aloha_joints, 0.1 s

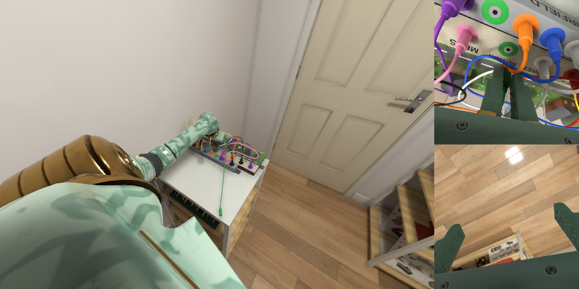R joints 17 140 -10 122 162 -87 39, 294 -398 420, 0 0 -100, 0 100 0, 110. L joints 18 41 2 81 56 -88 46, 491 546 67, 38 21 -90, -45 89 2, 11. Torso joints 417. Base. Head 50 42. Camera 95 64 621, 48 57 -67, 77 -64 0
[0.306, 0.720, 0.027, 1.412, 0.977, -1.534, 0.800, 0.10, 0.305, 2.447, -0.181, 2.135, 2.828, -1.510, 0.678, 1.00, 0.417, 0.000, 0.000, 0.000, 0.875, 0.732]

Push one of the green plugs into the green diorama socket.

[0.240, 0.722, 0.047, 1.500, 0.988, -1.566, 0.852, 0.00, 0.303, 2.447, -0.180, 2.134, 2.828, -1.510, 0.679, 1.00, 0.417, 0.000, 0.000, 0.000, 0.874, 0.732]
